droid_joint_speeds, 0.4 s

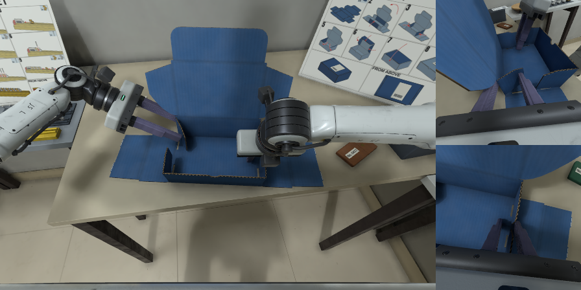R joints 75 34 -94 117 -129 84 86, 452 -105 819, 37 -1 -93, 0 -100 1, 31. L joints 51 38 -53 69 -63 74 -82, 522 107 856, -6 -85 -52, -100 7 0, 51. Torso joints 338. Base. Head 0 54. Camera 143 0 1298, 59 0 -81, 0 -100 0

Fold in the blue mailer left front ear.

[0.00, 0.04, -0.20, 0.39, -0.66, 0.22, 0.52, 0.75, 0.00, 0.01, 0.00, 0.01, 0.00, 0.00, 0.01, 0.61, -0.004, 0.000, 0.000, 0.000, 0.00, 0.00]
